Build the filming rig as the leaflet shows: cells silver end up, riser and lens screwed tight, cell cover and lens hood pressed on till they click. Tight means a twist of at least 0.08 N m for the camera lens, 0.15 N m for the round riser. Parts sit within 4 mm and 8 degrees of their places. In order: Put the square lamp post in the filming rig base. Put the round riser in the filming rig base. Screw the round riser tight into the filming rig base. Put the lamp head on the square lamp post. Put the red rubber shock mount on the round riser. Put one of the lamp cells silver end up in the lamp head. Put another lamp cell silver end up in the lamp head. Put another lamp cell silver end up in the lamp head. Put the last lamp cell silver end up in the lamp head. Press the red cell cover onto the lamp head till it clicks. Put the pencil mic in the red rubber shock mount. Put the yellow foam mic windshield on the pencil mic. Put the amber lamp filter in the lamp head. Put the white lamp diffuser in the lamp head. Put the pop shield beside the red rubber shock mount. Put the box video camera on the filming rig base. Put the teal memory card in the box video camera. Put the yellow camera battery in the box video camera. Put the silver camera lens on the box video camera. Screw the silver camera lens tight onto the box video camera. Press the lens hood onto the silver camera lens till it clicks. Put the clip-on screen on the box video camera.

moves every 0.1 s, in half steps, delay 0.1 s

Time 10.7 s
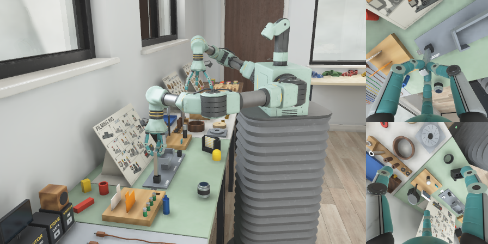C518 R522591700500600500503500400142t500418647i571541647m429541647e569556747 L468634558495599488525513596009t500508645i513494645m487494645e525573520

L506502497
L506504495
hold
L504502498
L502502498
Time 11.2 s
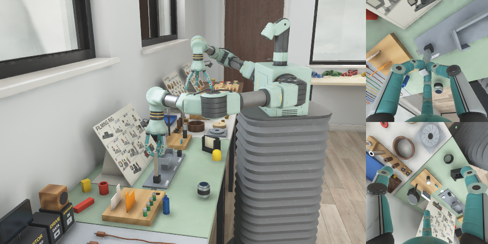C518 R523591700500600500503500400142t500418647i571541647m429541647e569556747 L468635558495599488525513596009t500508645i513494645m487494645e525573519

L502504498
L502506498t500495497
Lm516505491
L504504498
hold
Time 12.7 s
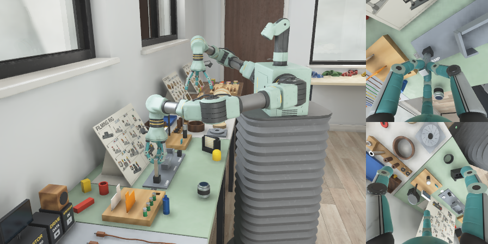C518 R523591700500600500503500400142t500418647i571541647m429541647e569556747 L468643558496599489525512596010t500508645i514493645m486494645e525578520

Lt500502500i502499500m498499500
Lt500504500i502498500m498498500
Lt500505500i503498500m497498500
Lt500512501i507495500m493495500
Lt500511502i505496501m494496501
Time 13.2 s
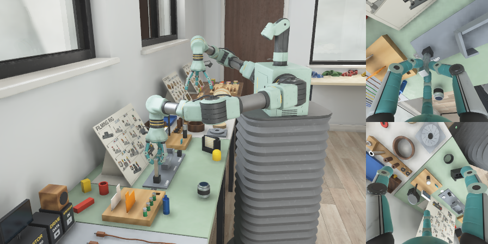C518 R522591700500600500503500400142t500418647i571541647m429541647e569556747 L468643558496599489525512596021t500515645i518491646m482491645e525578520

Lt500508501i503497501m497497501
Lt500504501
hold
hold
L502488498
L504476500
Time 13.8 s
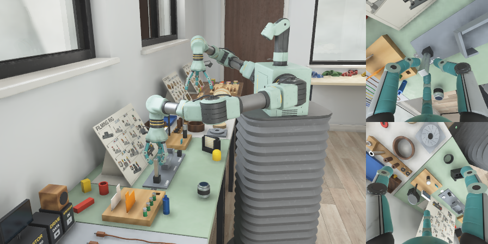C518 R522591700500600500503500400142t500418647i571541647m429541647e569556747 L468643558496599489525512596033t500524647i521488647m479488646e525578520

L504460502
L506452499500498500500
L507452485502492500500
L511458463504484500500
L515470428506476499500
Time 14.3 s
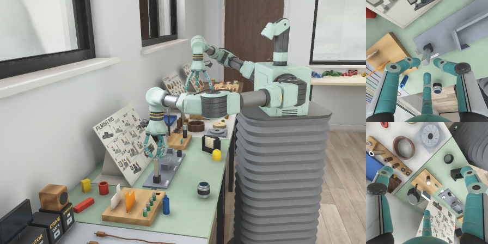C518 R523591700500600500503500400142t500418647i571541647m429541647e569556747 L469634556497599490520511597033t500524647i521488647m479488646e526572517

L519478402508472499500t500502500i501499500m499499500
L521490380508468499500e543508422
L524498369506468501500t500503500i503498500m497498500e549514423
L525510363506468499500e551520427
L523514365506470499500t500503500i503498500m497498500
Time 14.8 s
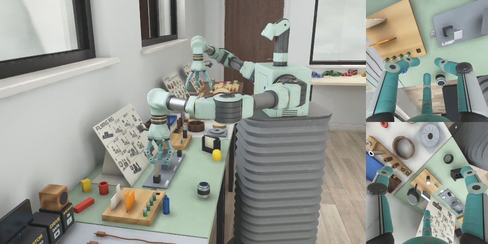C518 R523591699500600500503500400142t500418647i571541647m429541647e569556747 L474632529498600495496505600038t500527647i523486647m477487646e538573499

L522528371506472499500
L521540380504474500500t500502500
L517546402504478500500
L513546426504482500500
L510540457504488498500
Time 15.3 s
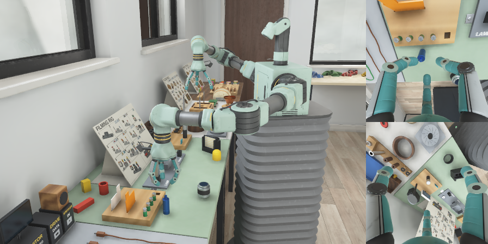C518 R523591699500600500503500400142t500418647i571541647m429541647e569556747 L478641504500600499476501597043t500530647i525485647m475485646e548578489

L506528475502492500500
L503514492
hold
hold
hold
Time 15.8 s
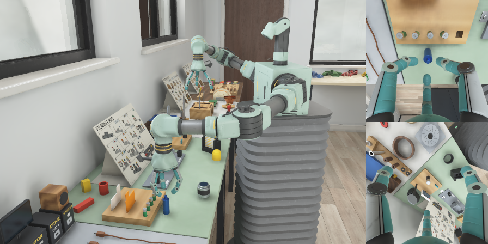C518 R523591699500600500503500400142t500418647i571541647m429541647e569556747 L479645500500600500472500596043t500530647i525485647m475485646e549581488

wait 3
L502498502
hold
L502498502
hold
hold
L502502502
L502510504500500498500
L503522506
L502532504
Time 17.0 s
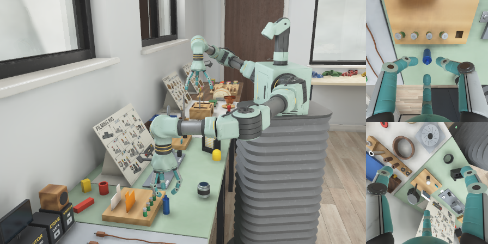C518 R523591699500600500503500400142t500418647i571541647m429541647e569556747 L479648501501600500473500596043t500530647i525485647m475485646e548582489

L502540502
L504540500
L504532500
L504520500t500496500i496502500m503502500
L502510500t500495500i496503500m504502500
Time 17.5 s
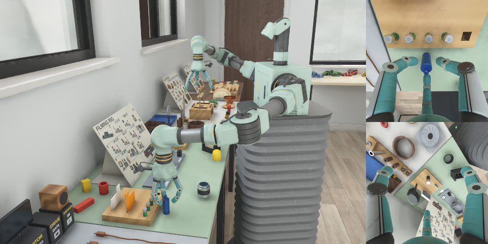C518 R522591699500600500503500400142t500418647i571541647m429541647e569556747 L479656501501600500472500596043t500530647i525485647m475485646e548586490

Lt500495500i496503500
Lt500495500i496503500m504502500
Lt500495500i496502500m504502500
Lt500495500i495502500m504502500
Lt500495500i495502500m504502500
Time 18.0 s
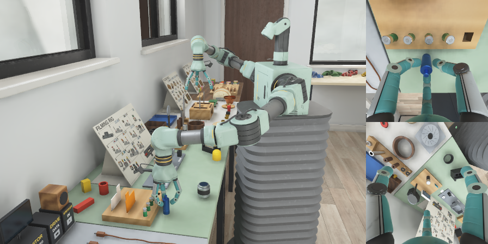C518 R523591699500600500503500400142t500418647i571541647m429541647e569556747 L479657501501600500472500596026t500520647i518489647m481489646e548587490

Lt500495500i495503500m504502500
L502496500t500495500i499501500m504502500
L502490500t500495497i493504496m506504497
L502480500t500486492i480512488m518511489
L502468500t500478487i471517479m527517480
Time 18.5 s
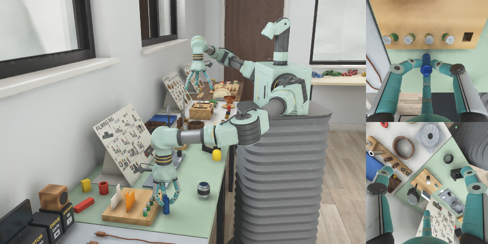C518 R522591699500600500503500400142t500418647i571541647m429541647e569556747 L479656501501600500472500596020t500516646i516491646m484490646e548586490

L502456500t500483491i477513485m522513486
L502442500t500482490i476513484m523513485
L504430500t500479488i473515481m526514482
L502414500t500477486i470516478m529516479
L502402502t500476486i469517477m530517478
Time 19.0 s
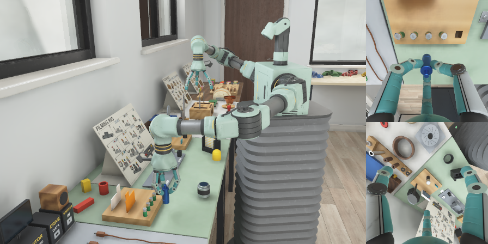C518 R523591699500600500503500400142t500418647i571541647m429541647e569556747 L479642501501600500472500596018t500516646i515491646m484491646e548579488

L502394502
L502394500
L502394500
L502398500
L502408502
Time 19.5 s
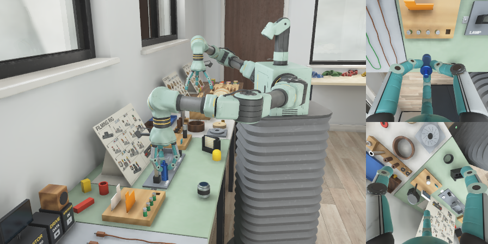C518 R523591699500600500503500400142t500418647i571541647m429541647e569556747 L478618501500600500473500596018t500515645i515491646m484491646e548565488

L502422502
L502444500
L502464500
L502482500
hold
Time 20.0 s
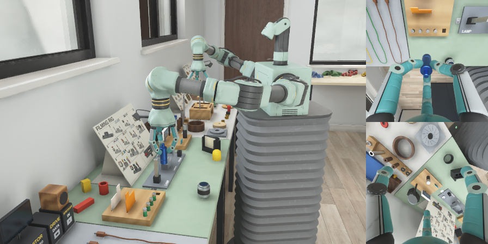C518 R523591699500600500503500400142t500418647i571541647m429541647e569556747 L478606501501600500472500596018t500515645i515491646m484491646e547558490

L504496500
hold
L504496500
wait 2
B499503494
B498509484
B497516472
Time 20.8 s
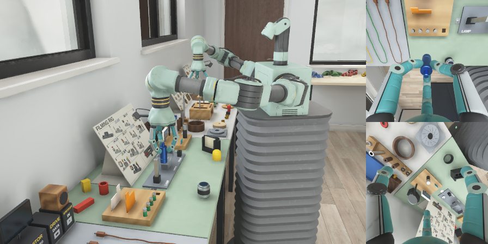C518 R524591700500600500502500400142t500418647i571541647m429541647e573556746 L477606503501600500474500596018t500515645i515491646m484491646e545558490

B496523462
B496529452
B495534443
B495538435
B494541429
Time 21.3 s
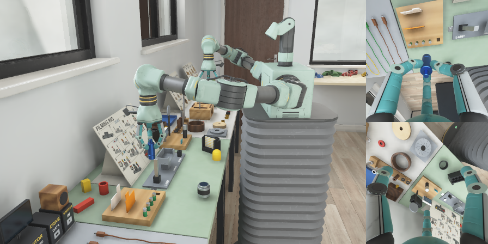C518 R543591700500600500485500401142t500418647i571541647m429541647e601556736 L463606513501600500490500600018t500515645i515491646m484491646e526558489

Lt500477486i468517476m530516477 B494544424
B494546421
B494547420
B494546420
B494545423
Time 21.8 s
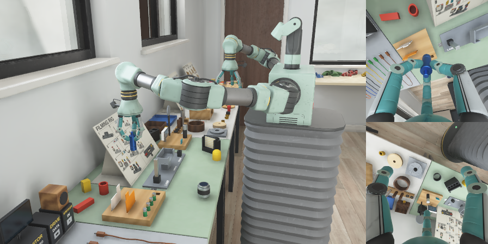C518 R574591693499600500458500409142t500418647i571541647m429541647e640556711 L445606537501600500519500598018t500515645i515491646m484491645e498558497

B494543427
B494539433
B495535439
B496530448
Lm530515478 B496525458
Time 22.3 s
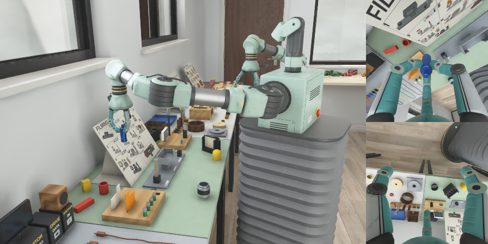C518 R598591680500600500436500423142t500418647i571541647m429541647e666556683 L434606561501600500543500590018t500515645i515491646m484491645e476558509

B497518468
B498512479
hold
hold
hold
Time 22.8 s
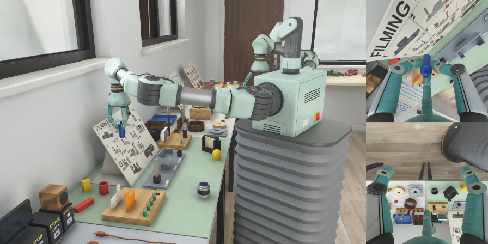C518 R605591675500600500430500428142t500418647i571541647m429541647e672556674 L431606569501600500550500586018t500515645i515491646m485491645e471558512

hold
hold
hold
L508498503500492500500
L518498516500482500500
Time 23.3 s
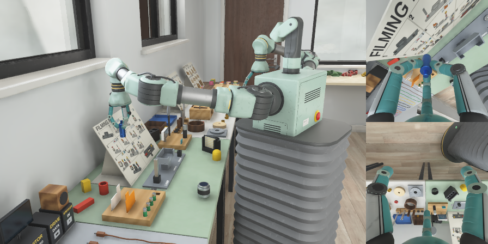C518 R605591675500600500430500428142t500418647i571541647m429541647e672556674 L432606570501600499550500587018t500515645i515491646m485491645e471558512

L534500539500468500500
L550502558500456500500
L568506578498446500500
L581512593498440502500
L588518602500436502500
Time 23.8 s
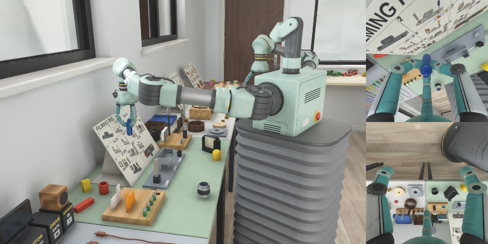C518 R605591675500600500430500428142t500418647i571541647m429541647e672556674 L442607583501600499520501598018t500515645i515491646m485491645e471560521

L590526604500436500500
L590532604500438500500e517542597
L588540602500440500500
L586550598500442502500t500478487i467516475m531515478
L581560593500444502500
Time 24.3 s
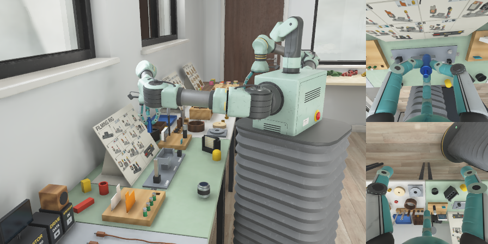C518 R605591675500600500430500428142t500418647i571541647m429541647e672556674 L462615608500600498470502595018t500515645i515491646m485491645e475569542

L576574585500446502500
L567586576502450500500
L554596557502458500500
L536596539500466500500e534564543
L520582518500476502500e523546526
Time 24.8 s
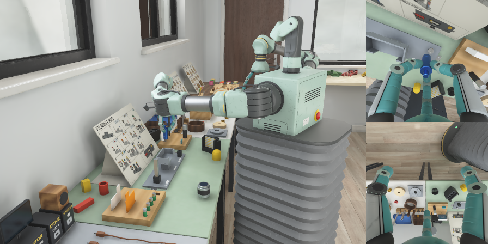C518 R605591675500600500430500428142t500418647i571541647m429541647e672556674 L477635627500600498435502576018t500515645i515491646m485491645e483584558

L509562507500484502500e515530515
L504536500502492500500e507514507
L502516498
L500506496
L500502496
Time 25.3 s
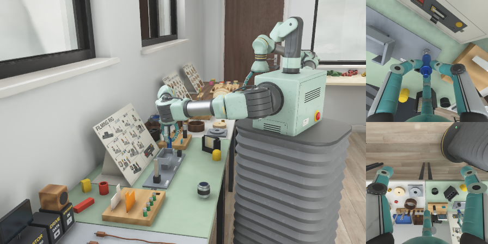C518 R605591675500600500430500428142t500418647i571541647m429541647e672556674 L479647629500600498428501569018t500515645i515491646m485491645e484588559

L500502496
L502502496
hold
L502500496
L500498496
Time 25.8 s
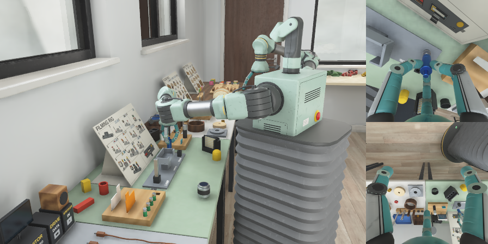C518 R605591675500600500430500428142t500418647i571541647m429541647e672556674 L479648629500600498428501570018t500515645i515491646m485491645e484589559

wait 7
L499498494
hold
hold
L502496498
hold
L500498498
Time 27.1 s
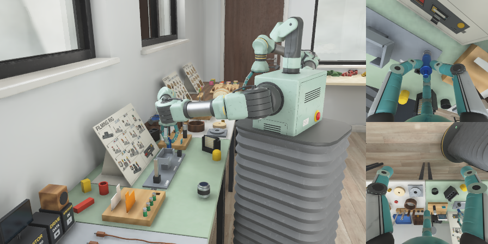C518 R605591675500600500430500428142t500418647i571541647m429541647e672556674 L479648629500600498428501570018t500515645i515491646m485491645e484589559

L496500496
L496502496
L498502496
hold
L500500496
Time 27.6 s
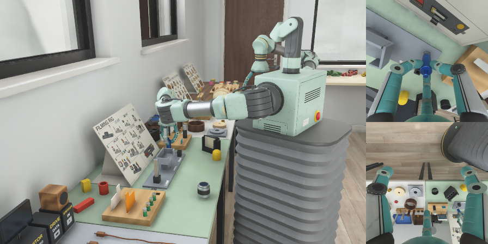C518 R605591675500600500430500428142t500418647i571541647m429541647e672556674 L478649629500600498428501570018t500515645i515491646m485491645e485589559

L500502496
L500504496
L502504496t501479488m531514478
L502502498
hold
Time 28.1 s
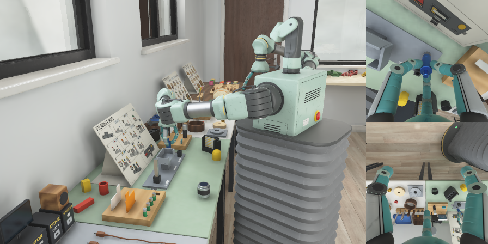C518 R605591675500600500430500428142t500418647i571541647m429541647e672556674 L478650629500600498428501570018t500515645i515491646m485491645e485590559

L500498496
L500498496
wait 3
L502500498
L502502498
hold
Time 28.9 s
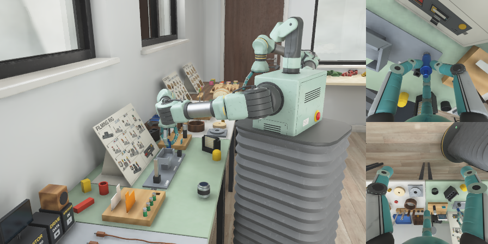C518 R605591675500600500430500428142t500418647i571541647m429541647e672556674 L478651629500600498428501570018t500515645i515491646m485490645e485591559

L502498498500504502500
L502498498500522502500
L502498498500548500500
L502498498500580500500
L502498498500604500500
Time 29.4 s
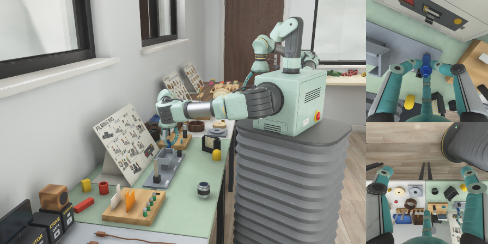C518 R605591675500600500430500428142t500418647i571541647m429541647e672556674 L478651629499600498450501587018t500515645i515491646m485490645e485589559

L504498498500618500500
L504498498500624500500
L504498498500624500500e500490504
L504498498500624500500
L504498498500624500500
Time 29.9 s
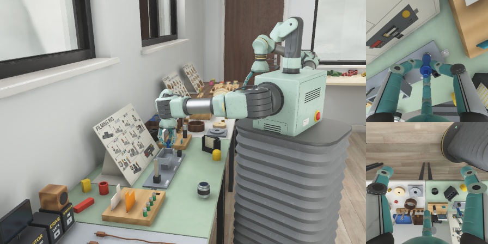C518 R605591675500600500430500428142t500418647i571541647m429541647e672556674 L479651629498600499545502590018t500515645i515490646m485490645e484585559

L504498496500624500500
L504498496500624500500
L504498496500624498500
L502498496500624498500
L502498496500624500500
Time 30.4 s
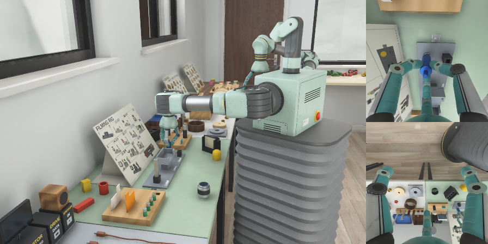C518 R605591675500600500430500428142t500418647i571541647m429541647e672556674 L479651629498600501600502510018t500515645i515490646m484490645e483580558

L501498494500624500500e500492502
L502498496500620500500
L502498496500600498500
L502498496500576498500t501480489i467517474m532514478
L502498496500544500500
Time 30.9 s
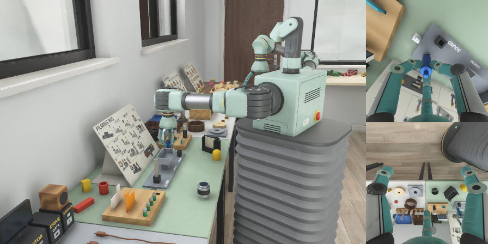C518 R605591675500600500430500428142t500418647i571541647m429541647e672556674 L479651628500600502571501430018t500515645i515490646m484490645e482577558

hold
L502498498
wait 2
Lt500490495i482510489m518507491
Lt500500499i499500500m501500500
Lt500501500i501499500m499499500
Lt500502500i502499500m498499500
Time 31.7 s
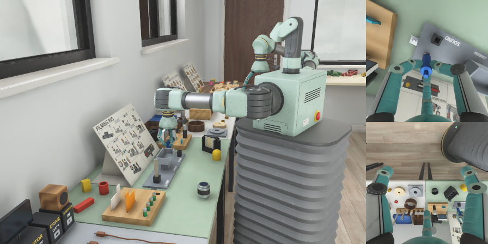C518 R605591675500600500430500428142t500418647i571541647m429541647e672556674 L479651628499600502565502424021t500516646i516490647m483490646e482576558

Lt500503500i503498500m498499500
Lt500506500i505498500m497498500
Lt500506501m496498500
hold
Lm499500500
